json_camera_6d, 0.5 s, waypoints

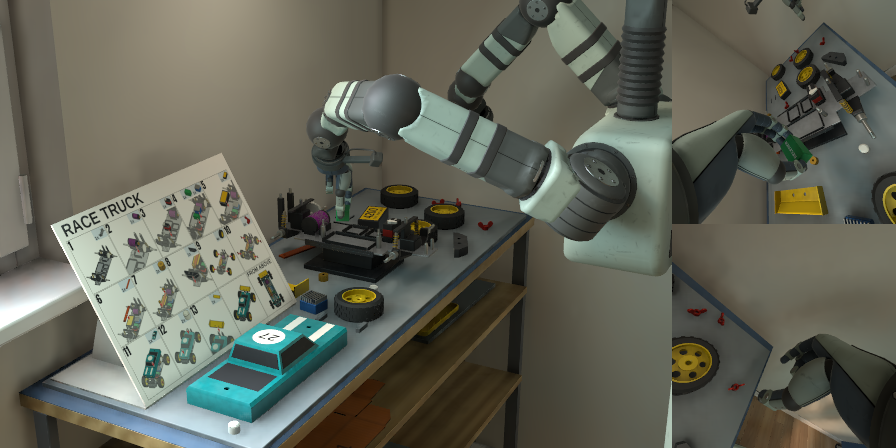R 316 -120 2115, 3 94 34, 66 -27 69, 31, tips 13 9 104, 12 69 105, 5 36 62, -9 34 55. L 10 -29 1820, 0 94 35, -12 34 -93, 31, tips 14 -17 104, 20 -60 105, 6 -59 105, -9 -36 47. Base. Camera 772, -1 -94 -35
{"right": {"position": [0.316, -0.120, 2.115], "rotation": [-0.746, -0.206, 0.633, 0.665, -0.275, 0.695], "gripper": 0.031, "thumb": [0.013, 0.009, 0.104], "index": [0.012, 0.069, 0.105], "middle": [0.005, 0.036, 0.062], "ring": [-0.009, 0.034, 0.055]}, "left": {"position": [0.010, -0.029, 1.820], "rotation": [0.992, 0.039, -0.117, -0.123, 0.344, -0.931], "gripper": 0.031, "thumb": [0.014, -0.017, 0.104], "index": [0.020, -0.060, 0.105], "middle": [0.006, -0.059, 0.105], "ring": [-0.009, -0.036, 0.047]}, "base": [0.000, 0.000, 0.000]}

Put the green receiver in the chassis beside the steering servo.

{"right": {"position": [0.316, -0.120, 2.116], "rotation": [-0.746, -0.206, 0.633, 0.665, -0.275, 0.694], "gripper": 0.031, "thumb": [0.013, 0.009, 0.104], "index": [0.013, 0.069, 0.105], "middle": [0.005, 0.036, 0.062], "ring": [-0.009, 0.034, 0.055]}, "left": {"position": [0.067, -0.043, 1.925], "rotation": [0.862, 0.176, -0.476, -0.507, 0.308, -0.805], "gripper": 0.016, "thumb": [0.016, -0.039, 0.098], "index": [0.019, -0.049, 0.102], "middle": [0.005, -0.049, 0.101], "ring": [-0.009, -0.036, 0.047]}, "base": [0.000, 0.000, 0.000]}
